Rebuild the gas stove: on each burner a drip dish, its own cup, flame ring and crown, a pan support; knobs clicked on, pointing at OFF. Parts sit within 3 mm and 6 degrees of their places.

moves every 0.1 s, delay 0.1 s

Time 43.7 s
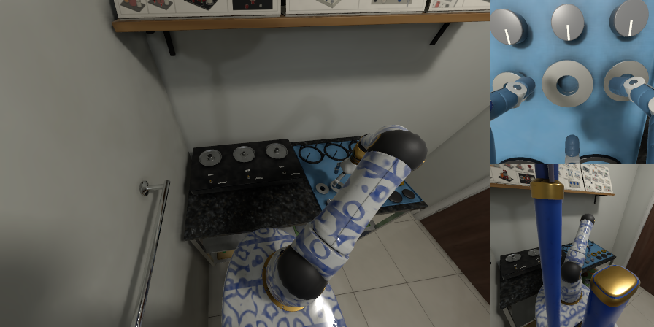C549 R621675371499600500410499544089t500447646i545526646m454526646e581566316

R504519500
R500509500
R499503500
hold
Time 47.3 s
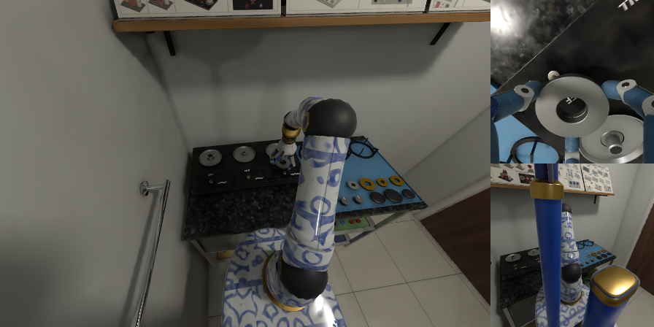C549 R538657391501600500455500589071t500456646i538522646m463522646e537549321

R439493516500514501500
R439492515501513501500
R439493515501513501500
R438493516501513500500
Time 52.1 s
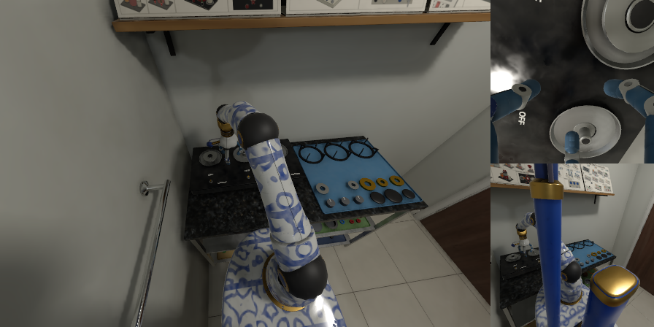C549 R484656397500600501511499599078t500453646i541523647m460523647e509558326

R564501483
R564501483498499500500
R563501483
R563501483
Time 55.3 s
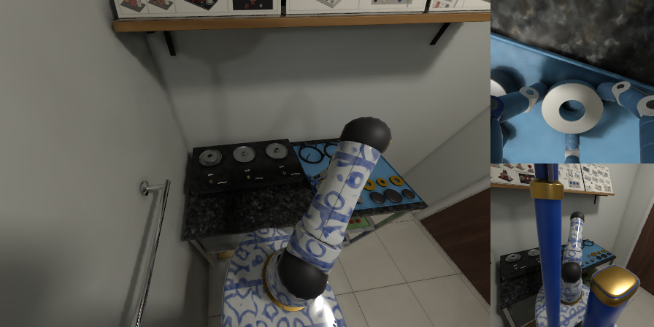C549 R599685368500600500507500600063t500461646i534520646m466520647e566561324

Rt500513497i484490495m517490495
hold
R500498500i485492496
R500491500
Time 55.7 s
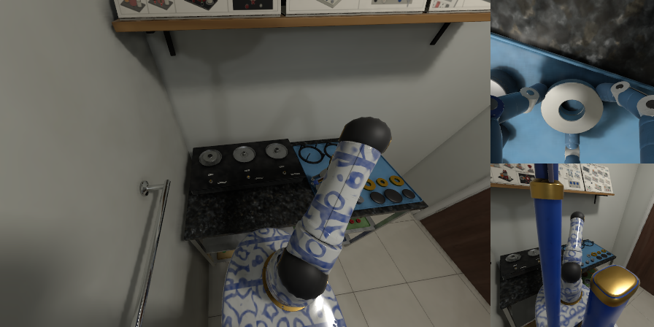C549 R599685368500600500507500600059t500462646i533518646m468518646e566561324

R499482501
R495470506
R489460513
R480458522
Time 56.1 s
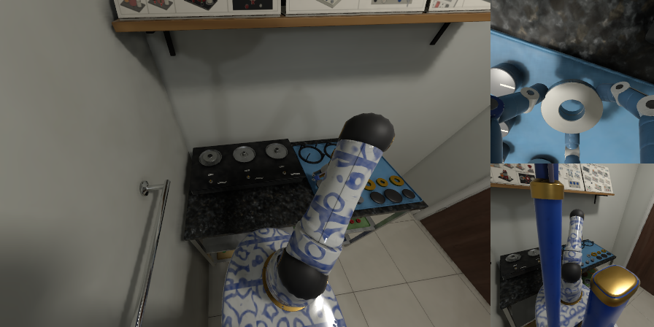C549 R597673371500600501507499600059t500462646i532518646m468518646e561555321

R472462531
R467469539
R465475542
R463480543500501500500
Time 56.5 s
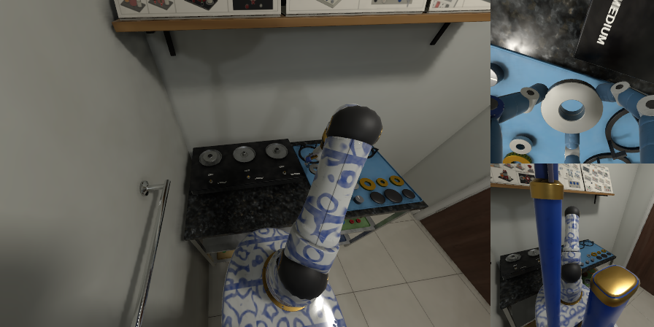C549 R583659386500600500507500600059t500462646i532518646m468518646e552554323

R462483544
R461486545
R461487545
R462489545
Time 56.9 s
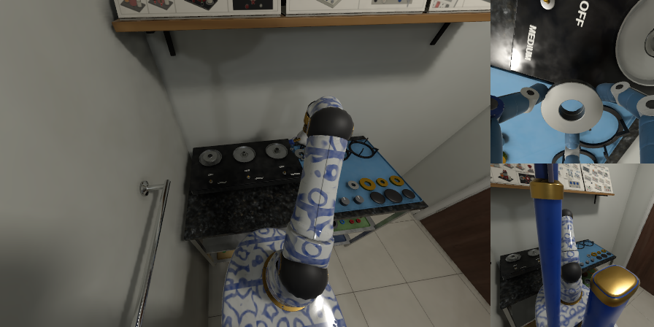C549 R566652406500600499507501600059t500462646i532518646m468518646e545561332

R463492543
R468499537
R475506529
R486511518
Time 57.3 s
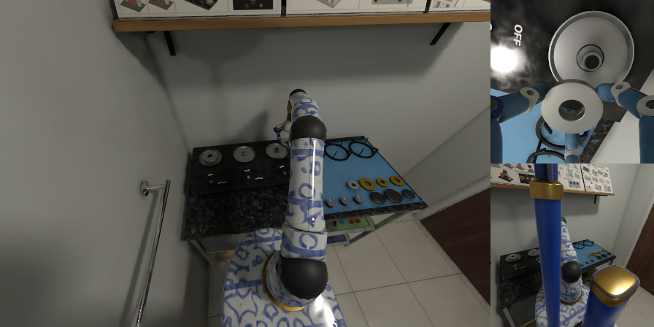C549 R552652421500600499507501600059t500462646i532518646m468518646e540575342

R494513508
R499508502
R500502500
R500499500501500500500
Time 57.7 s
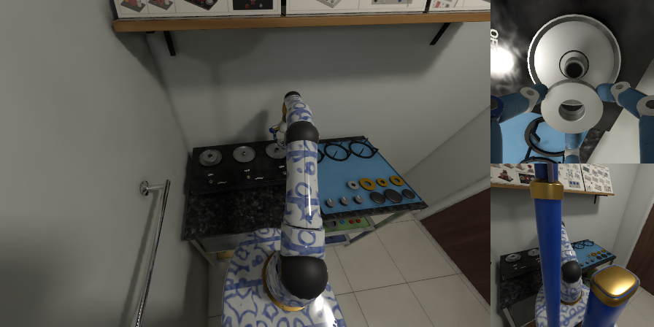C549 R550655423500600500507500600059t500462646i532518646m468518646e539578344

R500499500
hold
R499500499
R492502497
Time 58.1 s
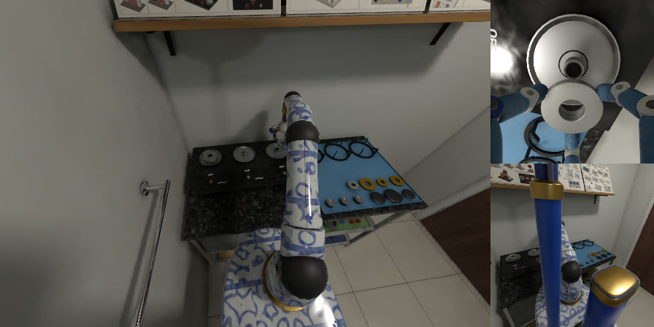C549 R550656423500600500507500600059t500462646i532518646m468518646e539577343

R485503494
R485504494
R488506495
R492507497
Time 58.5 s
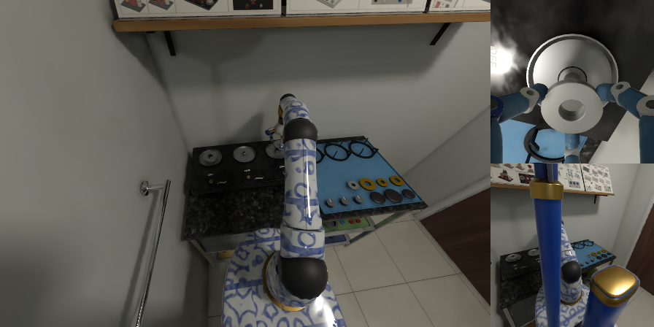C549 R544658421500600500507500600059t500462646i532518646m468518646e536574342

R495507498
R498506499
R499506499
R500506500
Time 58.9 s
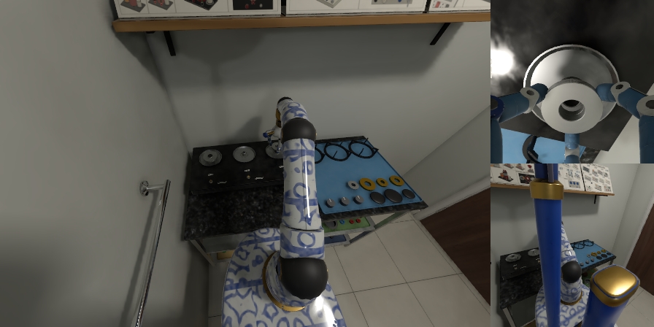C549 R543661420500600500507500600059t500462646i532518646m468518646e535574342

R500505500
hold
hold
hold
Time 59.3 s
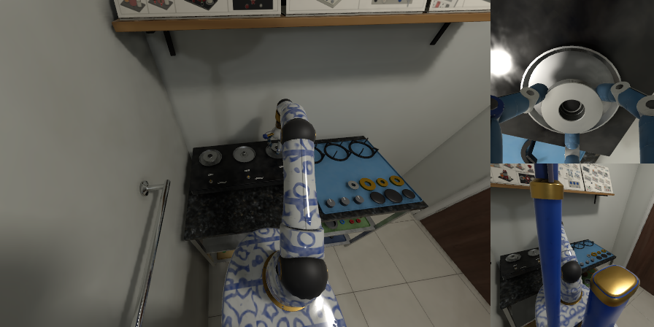C549 R543662421500600500507500600059t500462646i532518646m468518646e535575342

R500500500
hold
R500504500
R500507500t500509498i489495497m511493497
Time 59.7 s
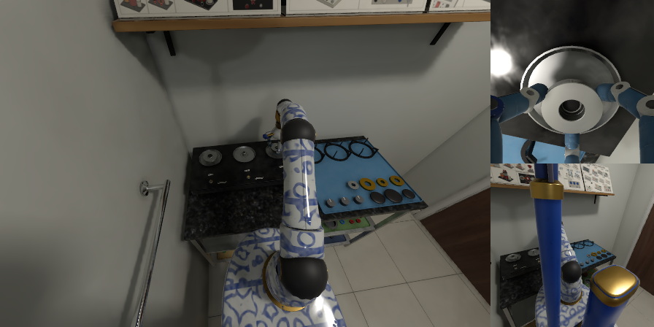C549 R543663421500600500507500600059t500462646i532518646m468518646e535575343

R499508500t500503499i496498499m504498499
R499507500t500499500i501500500m499500500
R500504500t500499500i501500500m499501500
Rt500498500i502501500m499501500
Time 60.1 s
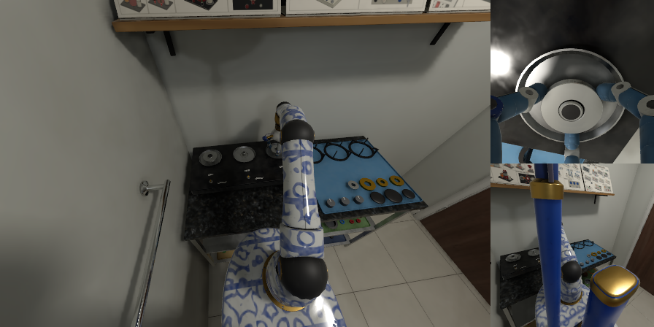C549 R542666421500600500507500600062t500460646i534519646m466519646e535577343

Rt500498500i502501500m499501500
R500498499t500494500i505503500m495503500
R500491499t500494500i506504500m494504500
R502483498t500500501i500501500m500500501
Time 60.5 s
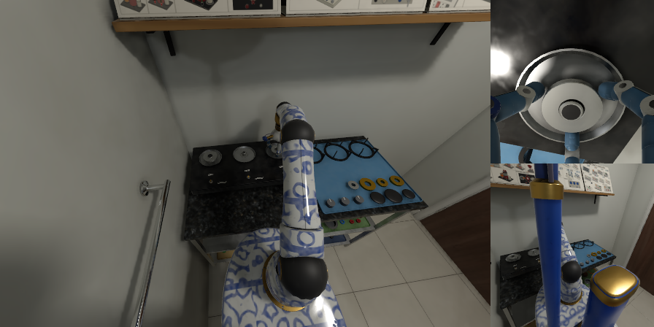C549 R542665420500600500507500600071t500455646i538521646m463521646e535576343

R515480493500497500500t500506500i493497500m507496500
R531480485500494500500t500502500i498499501m502499500
R545488478499492500500t500502499i498499500m503498499
R553498474499489500500t500501500i501500500m498501500
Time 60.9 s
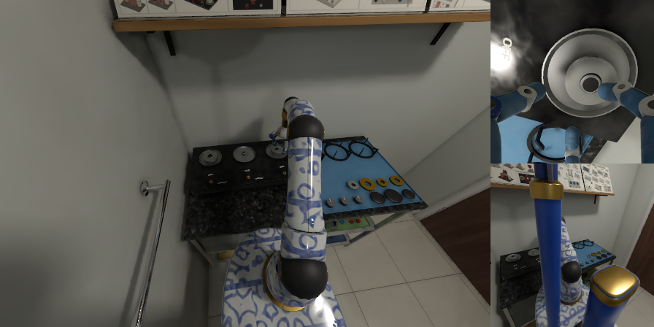C549 R554657415500600501499499600065t500458646i535520647m466520646e541568338

R556506473499488500500t500501500
R555508473499488500500
R555509474499488500500
R555510473500488500500
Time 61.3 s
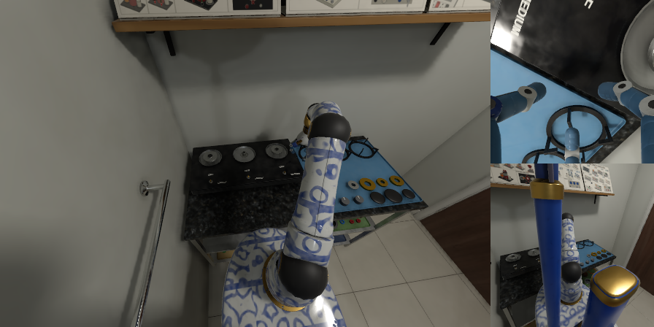C549 R579660404500600500481500598065t500460646i535520646m465520647e554565333

R556510473500488500500
R555510473499488499500
R555510474499488499500
R555510473500488500500
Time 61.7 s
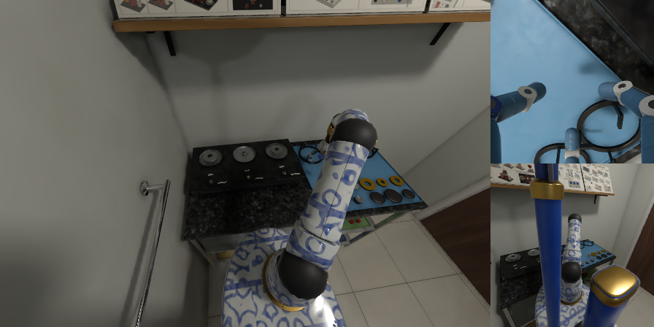C549 R603665392500600500463500593065t500459646i535520646m465520647e567566328

R556510473500488500500
R555512473500488500500
R554513475500488499500
R551514475500489499500
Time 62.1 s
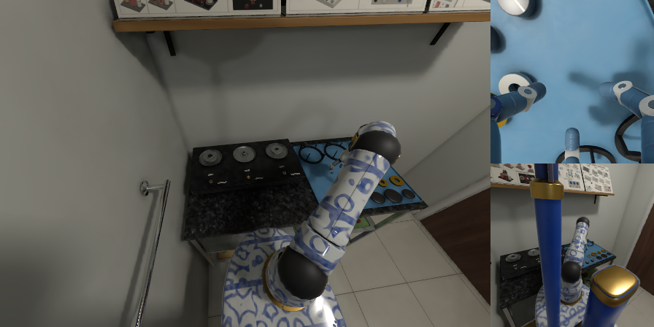C549 R627670381499600500447499585065t500459646i535520646m465520647e581572323

R543516479500491499500
R534518484500493500500
R520517490
R509515496500499499500
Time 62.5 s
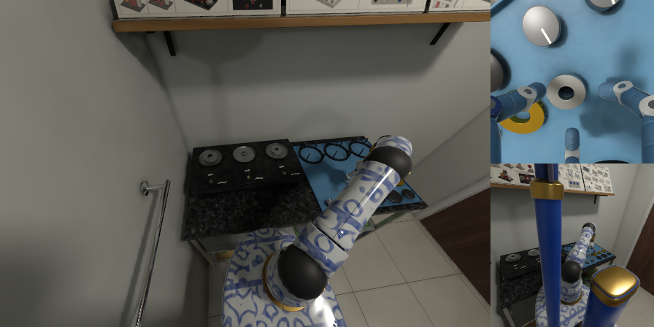C549 R642678374499600500438499578065t500459646i535520646m465520647e590581320

R502508499
hold
R499500500
hold
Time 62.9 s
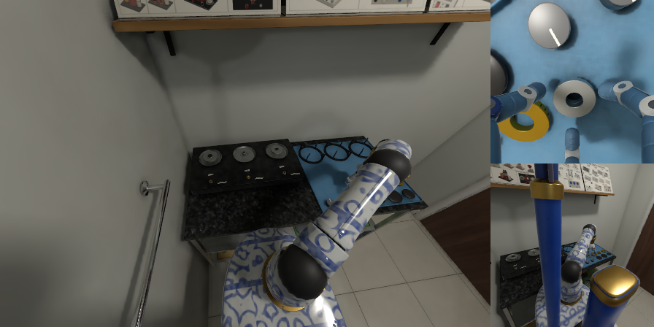C549 R643680373500600500438500578065t500459646i535520646m465520647e590582321

hold
hold
R500506501
R499512502
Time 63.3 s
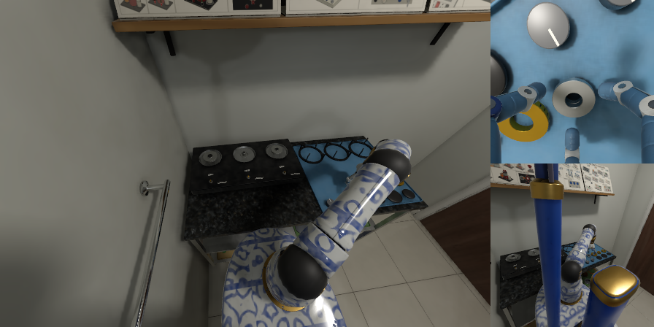C549 R643681374500600500438500578065t500459646i535520646m465520647e590583321

R499513501
R500509500t500502500i498499500m502499500
R500505500t500508500i493496500m507496500
R500503500t500511500i490494500m510494500
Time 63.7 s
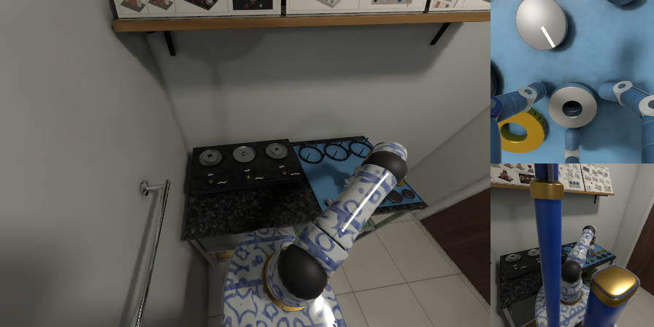C549 R642685374500600500438500578061t500462646i533519646m467519647e591586322

Rt500501500i499499500m502499500
Rt500504499i494497498m506496498
Rt500509497i488493495m512493495
Rt500513496i483491494m517491494
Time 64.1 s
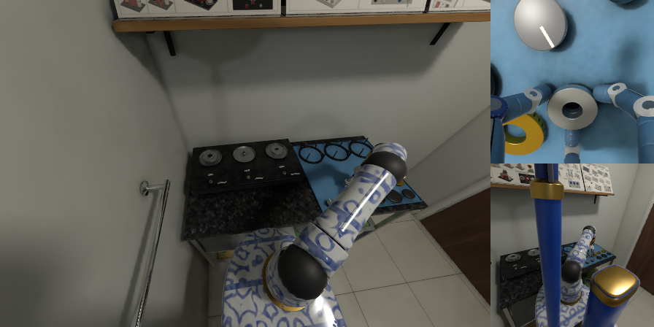C549 R642686374500600500438500578050t500467646i529516646m471516646e591586322

Ri485491495
R500498500m515492495
R499491500
R496482501
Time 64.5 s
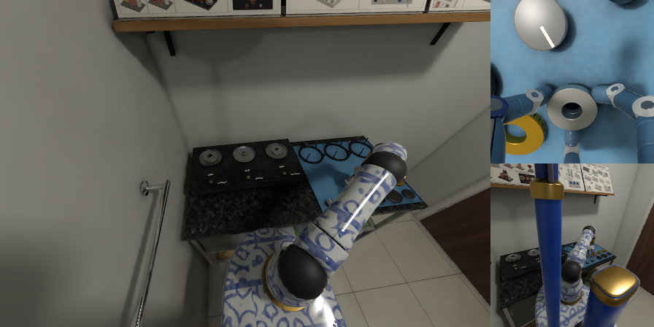C549 R642684374500600500438500578049t500467646i528516646m472516646e590585321

R484474505
R470470510
R456473514
R447478517
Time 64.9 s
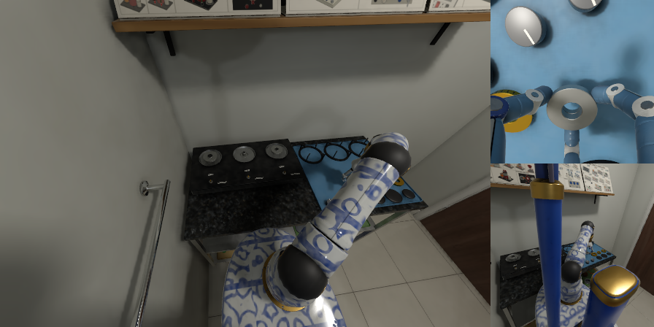C549 R630673378500600500438500578049t500467646i528516646m472516646e583573321

R443483518
R441487518
R441489519
R442489519
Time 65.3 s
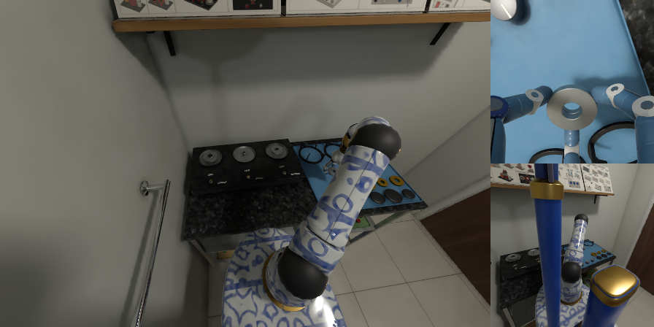C549 R605667385501600500438500578049t500467646i528516646m472516646e569563324

R442489519
R441490519
R441490519
R441489519
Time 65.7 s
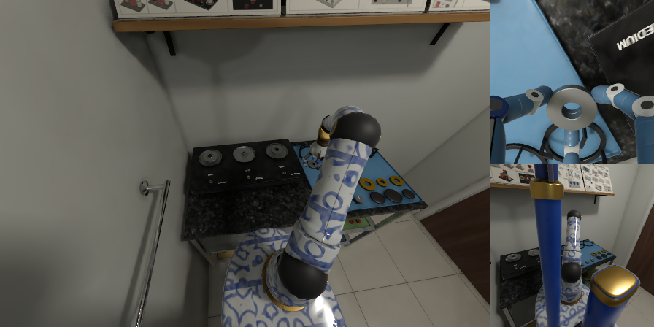C549 R579662393500600500438500578049t500467646i528516646m472516646e557558326

R442490518
R442490519501500500500
R442489519
R442489518
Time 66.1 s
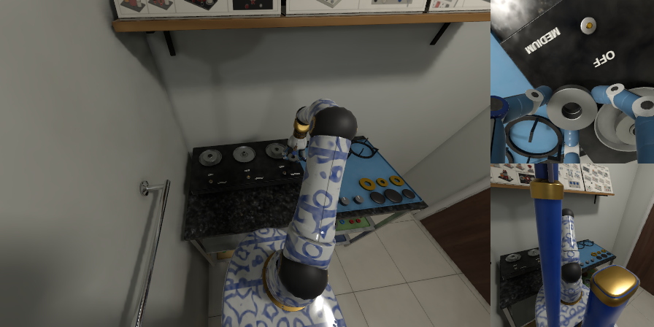C549 R554658401501600500438500579049t500467646i528516646m472516646e545557329

R442490519
R442490519
R442490519
R441490519
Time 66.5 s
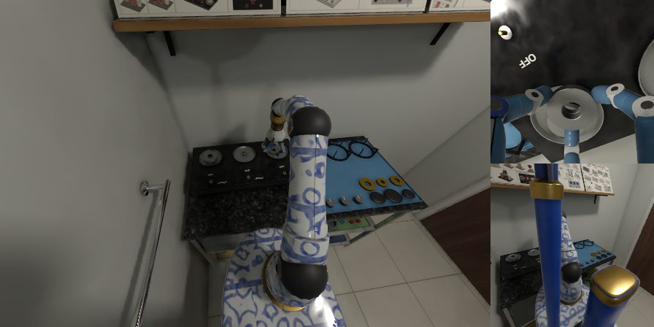C549 R528653409501600500438501578049t500467646i528516646m472516646e533561333

R442493518
R444495518501500501500
R451499516
R461504512
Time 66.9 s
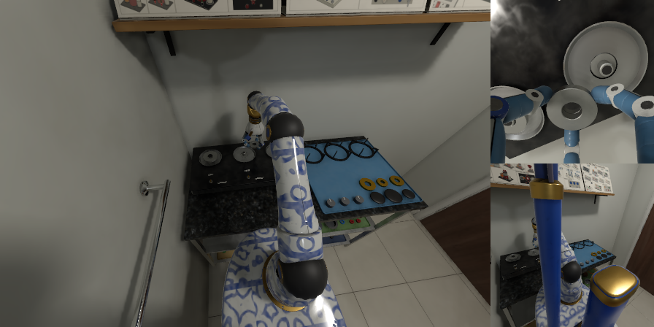C549 R504651416500600500438500578049t500467646i528516646m472516646e522570339

R476510508
R490512504
R497508501
hold
